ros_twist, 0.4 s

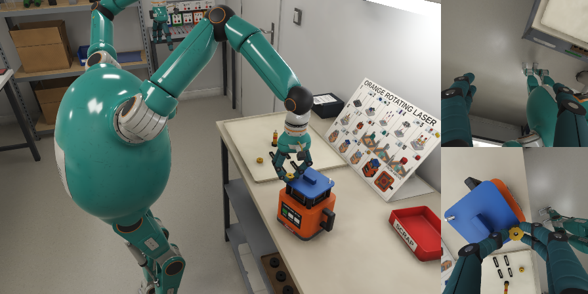R 347 -475 182, 0 0 -100, -91 41 0, 16, tips 0 -17 145, 12 16 147, -12 17 146. L 299 300 391, 0 0 -100, 0 -100 0, 126, tips 0 75 145, 12 -74 147, -12 -74 147. Base. Camera -184 -1015 772, 41 73 -55, 86 -51 -3

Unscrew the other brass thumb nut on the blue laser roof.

right_twist: {linear: {x: 0.002, y: 0.006, z: 0.000}, angular: {x: 0.00, y: 0.01, z: 2.02}}
right_gripper: {position: 0.001}
right_thumb: {thumb_x: 0.000, thumb_y: 0.000, thumb_z: 0.000}
right_index: {index_x: 0.000, index_y: 0.000, index_z: 0.000}
right_middle: {middle_x: 0.000, middle_y: -0.004, middle_z: -0.002}
left_twist: {linear: {x: 0.000, y: 0.000, z: 0.000}, angular: {x: 0.00, y: 0.00, z: 0.00}}
left_gripper: {position: 0.126}
left_thumb: {thumb_x: 0.000, thumb_y: 0.000, thumb_z: 0.000}
left_index: {index_x: 0.000, index_y: 0.000, index_z: 0.000}
left_middle: {middle_x: 0.000, middle_y: 0.000, middle_z: 0.000}
cmd_vel: {linear: {x: 0.000, y: 0.000}, angular: {z: 0.000}}
